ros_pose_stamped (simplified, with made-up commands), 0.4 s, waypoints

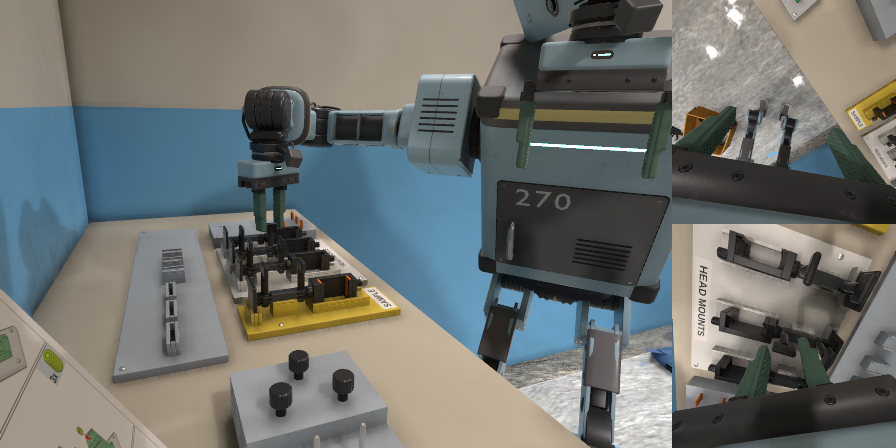R 350 -501 85, 0 0 -100, 99 -17 0, 34. L 432 -4 250, 0 0 -100, 0 -100 0, 110. Base. Camera 969 -13 300, -84 -47 -27, -49 87 2
right_pose: {position: {x: 0.3495, y: -0.5007, z: 0.0847}, orientation: {x: 0.763, y: 0.646, z: 0.000, w: 0.002}}
right_gripper: {position: 0.0339}
left_pose: {position: {x: 0.4322, y: -0.0040, z: 0.2497}, orientation: {x: -1.000, y: 0.000, z: 0.000, w: 0.000}}
left_gripper: {position: 0.1100}
base: {forward: 0.0000, left: 0.0000, turn_left: 0.000}

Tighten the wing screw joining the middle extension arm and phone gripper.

right_pose: {position: {x: 0.3497, y: -0.5006, z: 0.0848}, orientation: {x: 0.462, y: 0.887, z: 0.001, w: 0.002}}
right_gripper: {position: 0.0000}
left_pose: {position: {x: 0.4322, y: -0.0040, z: 0.2496}, orientation: {x: -1.000, y: 0.000, z: 0.000, w: 0.000}}
